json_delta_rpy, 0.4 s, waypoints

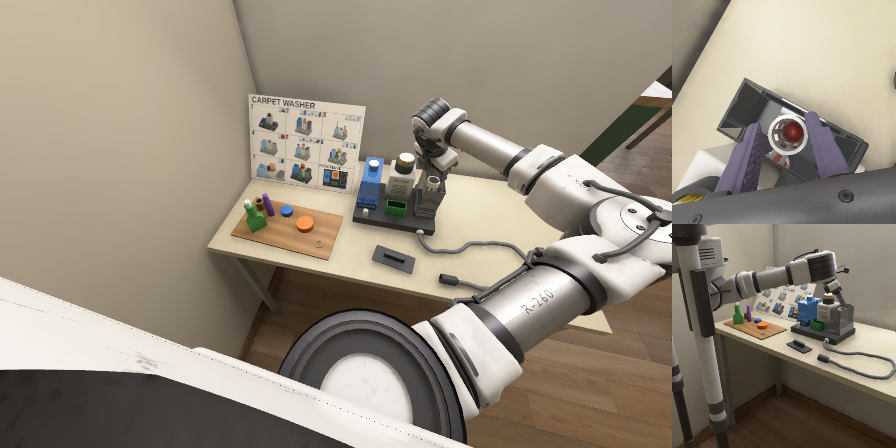R 837 -121 935, 35 -35 -87, -72 -70 -1, 37. Base. Camera 242 21 1380, 58 17 -80, 28 -96 0

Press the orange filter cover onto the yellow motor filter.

{"arm": {"position": {"x": -15.4, "y": 30.1, "z": 54.6}, "rotation": {"roll": -0.4, "pitch": -0.5, "yaw": 7.0}, "grip": 0.41}}
